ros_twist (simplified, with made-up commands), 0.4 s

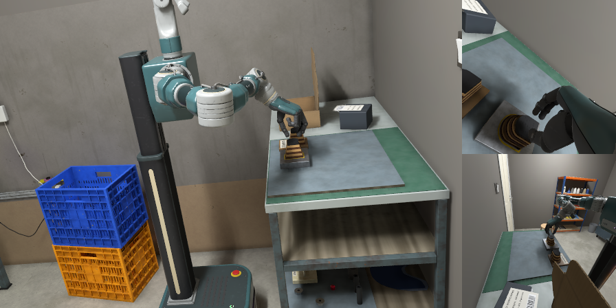R 447 -131 972, 2 0 -100, 100 -1 2, 23, tips 15 28 124, 23 66 125, 6 66 125, -9 40 63, -21 39 58. Camera 440 -1578 1458, -14 93 -35, 98 9 -15

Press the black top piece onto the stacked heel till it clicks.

twist: {linear: {x: 0.011, y: -0.068, z: 0.145}, angular: {x: 0.03, y: -0.37, z: 0.00}}
gripper: {position: 0.051}
thumb: {thumb_x: 0.000, thumb_y: -0.028, thumb_z: -0.001}
index: {index_x: 0.000, index_y: 0.026, index_z: 0.000}
middle: {middle_x: 0.000, middle_y: 0.026, middle_z: -0.001}
ring: {ring_x: 0.000, ring_y: -0.001, ring_z: 0.003}
little: {little_x: 0.000, little_y: 0.000, little_z: 0.000}
